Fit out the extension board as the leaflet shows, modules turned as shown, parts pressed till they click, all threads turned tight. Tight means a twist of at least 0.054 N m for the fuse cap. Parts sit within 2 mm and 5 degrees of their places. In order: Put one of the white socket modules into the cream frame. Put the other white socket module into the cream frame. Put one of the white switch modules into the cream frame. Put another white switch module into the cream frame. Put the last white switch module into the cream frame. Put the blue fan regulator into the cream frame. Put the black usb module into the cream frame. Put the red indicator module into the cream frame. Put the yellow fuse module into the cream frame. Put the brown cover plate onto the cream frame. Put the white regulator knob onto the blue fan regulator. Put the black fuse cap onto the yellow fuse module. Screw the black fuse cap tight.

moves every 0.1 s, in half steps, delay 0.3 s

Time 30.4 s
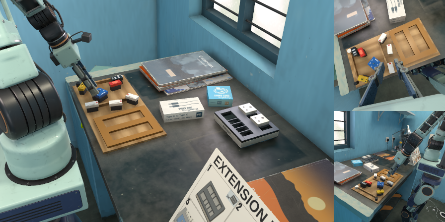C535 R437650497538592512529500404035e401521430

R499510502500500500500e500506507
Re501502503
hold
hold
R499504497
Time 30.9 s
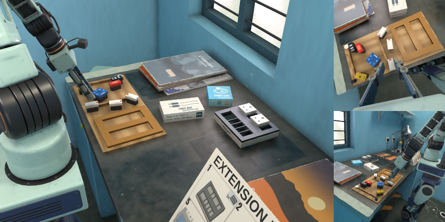C535 R435655497538592512529500404035e399523433

R501506496
R501514496
R501522496
R499528497
R498528499
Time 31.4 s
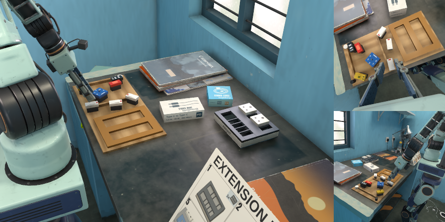C535 R435656497538592512529500404035e399523434

R500522500
R500512500500500500475
R500506500
hold
hold
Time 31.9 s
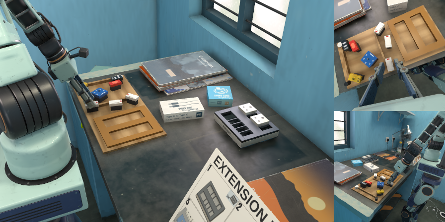C535 R435662496538592512529500404035e397527437

hold
hold
hold
hold
hold
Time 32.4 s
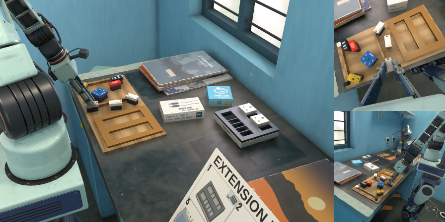C535 R435663496538592512529500404021e396528438

Re526492505
Re539488509
Re541488510
Re541490510
R498496499
R500488500e522488496
R498474499e523482487
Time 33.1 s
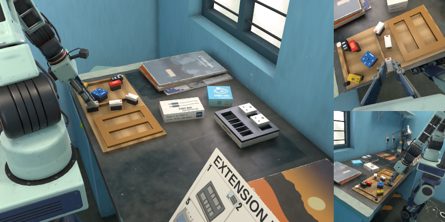C535 R435663496538592512529500404021e403526439

R501458498e522474474
R503446499499500502500e522470467
R508440498e524470463
R522450496e531474468
R544468491e536480478
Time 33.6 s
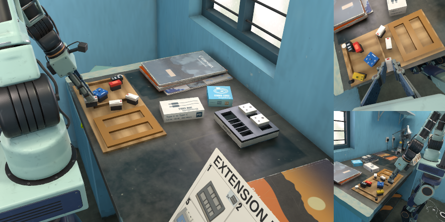C535 R435654496537592512529501404021e411520435

R568482488500498500500
R594492481
R616498477501496498500
R632500475
R640500473498496499500
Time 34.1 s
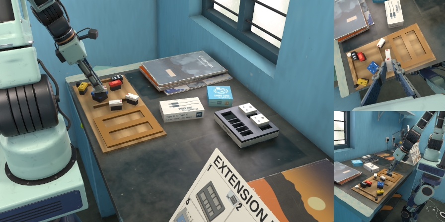C535 R449646493537592512530500405021e420514428

R643500473498496499500
R644500471
R641500471501498498500
R640500473501496498500
R644500471501496498500
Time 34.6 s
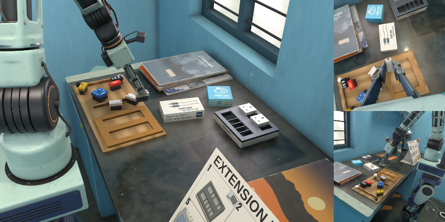C535 R483646487536592513533500406021e432513428

R644498471501496498500
R643498470501496498500
R639498472501496498500
R629500473
R612506476501498498500
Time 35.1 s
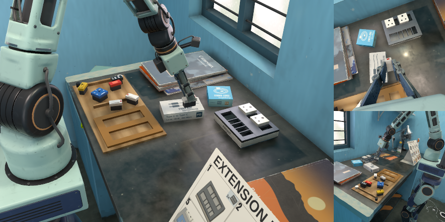C535 R521646479536592514536500407021e453515427

R586516483501498498500
R558526488
R533534493
R517534497499498497500
R507526500
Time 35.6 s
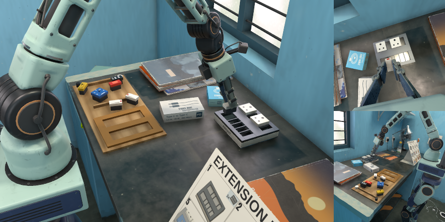C535 R552649472535592515538501408021e477524422

R500516500500500500500
hold
R498502499
hold
hold
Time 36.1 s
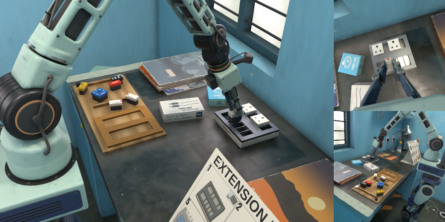C535 R554655472536592515539500408021e480527425

hold
R500502500
R502506501
R502510501
R500510500
R500510500
R500512500
R500512500
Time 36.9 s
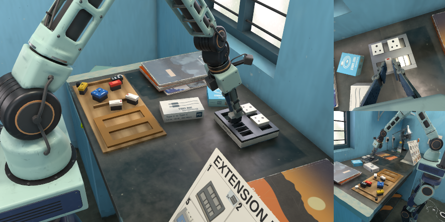C535 R554657472536592515539500408021e481528425

R500514500
R500516500
R500518500
R500514500
R500518500
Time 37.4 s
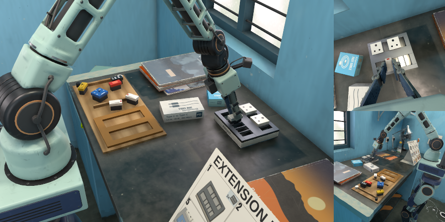C535 R554659472536592516539500408021e482529427

R500522500
R500526500
R500526500
R502502501500500500500
R502502501499500502500
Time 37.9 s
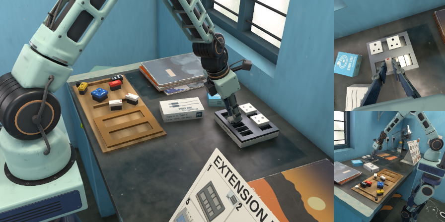C535 R554661472537592516539500408021e482531428

hold
hold
hold
hold
R500502500500500500510
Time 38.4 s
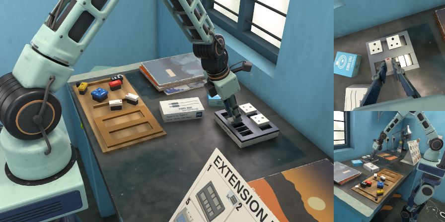C535 R554661472536592516539500408021e482531428

hold
hold
hold
R500498500
R500490500
R500480500
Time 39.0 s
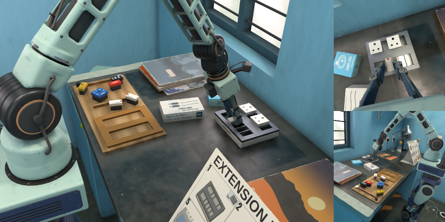C535 R554662472536592516539500408031e482531428

R500466500
R497456501
R488456504499496502500
R472464506499490502503
R448480513500478500500
